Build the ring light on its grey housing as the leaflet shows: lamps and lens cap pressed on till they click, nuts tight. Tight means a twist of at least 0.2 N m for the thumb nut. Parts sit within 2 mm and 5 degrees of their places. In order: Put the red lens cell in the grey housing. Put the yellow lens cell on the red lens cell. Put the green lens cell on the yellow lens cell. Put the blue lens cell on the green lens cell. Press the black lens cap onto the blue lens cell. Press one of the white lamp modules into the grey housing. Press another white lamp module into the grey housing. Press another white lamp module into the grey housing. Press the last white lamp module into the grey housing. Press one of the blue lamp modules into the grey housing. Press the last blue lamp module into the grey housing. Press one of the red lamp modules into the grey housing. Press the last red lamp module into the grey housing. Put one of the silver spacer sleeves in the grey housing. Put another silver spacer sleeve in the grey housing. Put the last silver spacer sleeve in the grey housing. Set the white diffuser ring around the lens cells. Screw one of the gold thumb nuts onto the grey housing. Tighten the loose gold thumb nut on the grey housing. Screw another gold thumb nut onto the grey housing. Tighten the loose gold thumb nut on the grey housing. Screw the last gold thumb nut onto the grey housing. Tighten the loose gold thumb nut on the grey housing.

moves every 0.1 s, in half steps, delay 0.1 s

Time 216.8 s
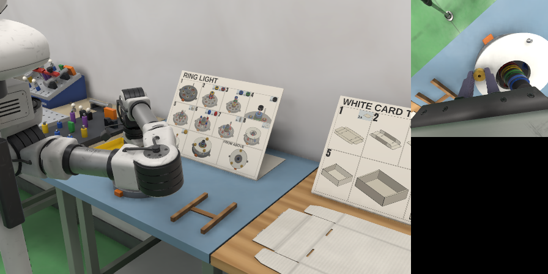C523 R450653539500600500462501593024e473603453

R498502501501618502500
R498502501503616500500
R498502501503616500500
R498502501503616500500
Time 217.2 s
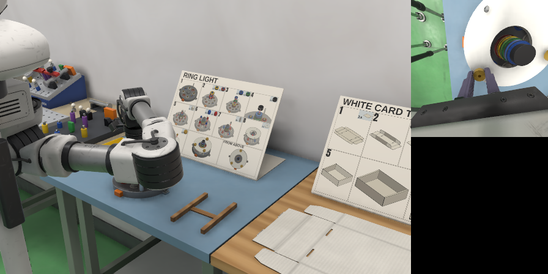C523 R450653539500600499543500590024e473599453

R498502501503618500500e497490497
R498502501503618500500
R498502501503618500500
R498502501503616500500
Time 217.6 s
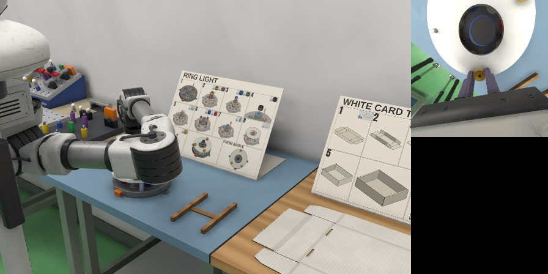C523 R450653539500600499596500528024e473596452

R498502501503616500500
R498502501503616500500
R497502500501618502500
R497502500500618500500e497480500
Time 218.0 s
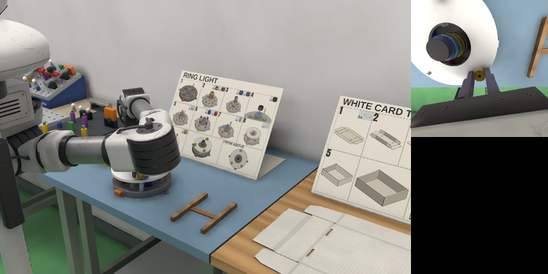C523 R450653539500600500585500447024e472591452

R497502500500616500500
R497502500501616502500
R497502500501616502500
R497502500500618500500e496476501
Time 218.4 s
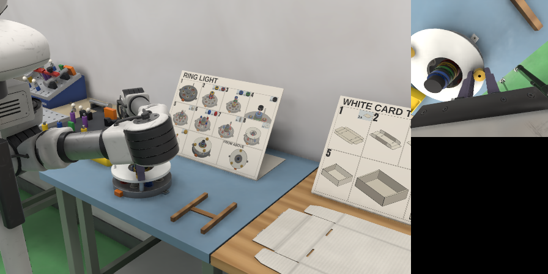C523 R450653539500600500518500402024e471586452

R496502501500618500500
R496502501501616502500
R496502501501608502500
R497502500500570500500
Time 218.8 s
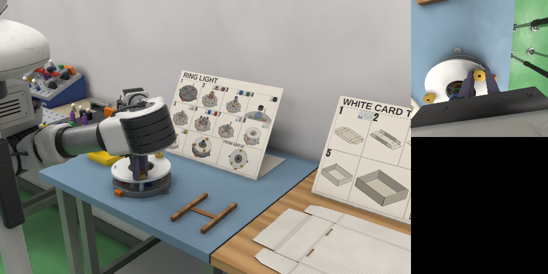C523 R450653539500600500439500421024e470580452

R497502500500528500500
hold
hold
R496502501501500502511
hold
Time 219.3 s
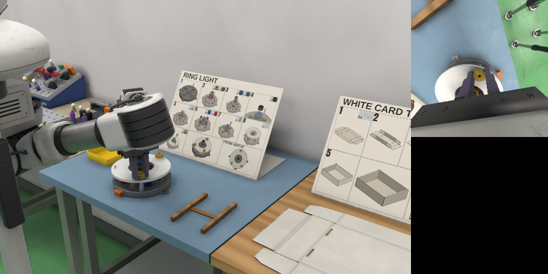C523 R450653539500600500423500436024e469577453

R496502501500498500500
hold
hold
hold
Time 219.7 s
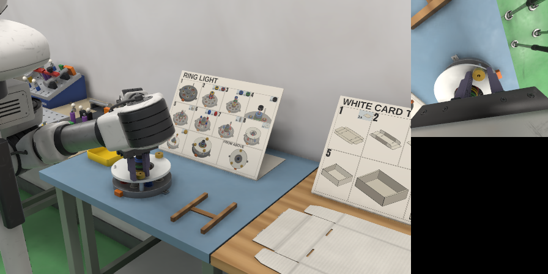C523 R449653539500600499423500436035e469577453

R502500499500492500500
R502500499500454500500
R500500500500412500500e508530493
R500500500500388500500
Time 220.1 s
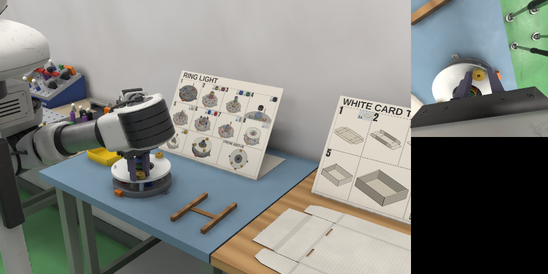C523 R450653539500600500432500427035e469578453

R501500502500382500500
R501500502500382500500
R500500500500384500500
R500500500500384500500
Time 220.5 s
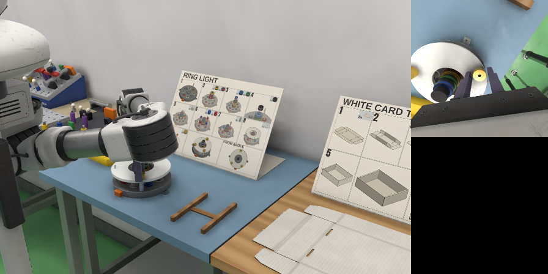C523 R450653539500600500507500400035e471585452

R500500500500384500500
R500500500500382500500e506530500
R500500500500382500500
R500500500499384498500
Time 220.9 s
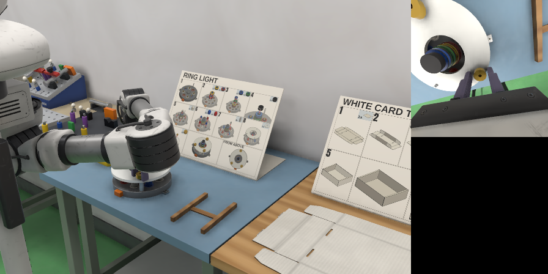C523 R449653539500600500579500439035e472590452

R500500500499384498500
R500500500500384500500
R502500499500384500500
R502500499500384500500
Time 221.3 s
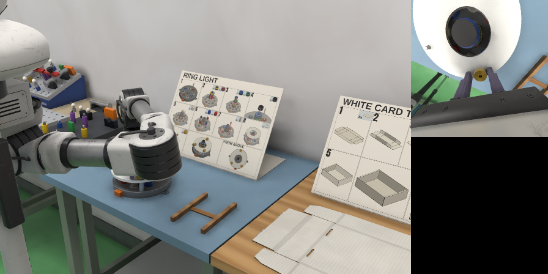C523 R449653539500600500598500518035e472594452

R500500500500382500500e503528500
R501500502500382500500
R500500500500384500500
R500500500499384498500
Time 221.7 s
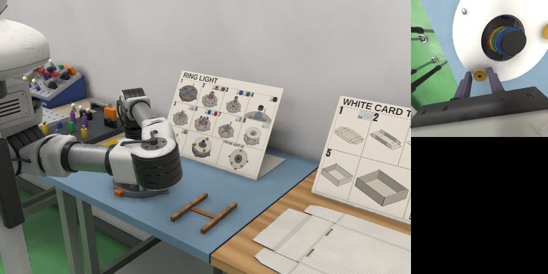C523 R450653539500600500553500585035e473599452

R500500500499384498500
R500500500500382500500
R500500500500382500500
R500500500499384498500
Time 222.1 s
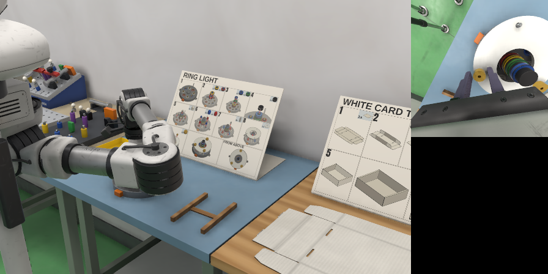C523 R450653539500600500472500596035e473602452

R500500500499384498500e501518504
R500500500499384498500
R500502500500390500500
R500502500500428500500
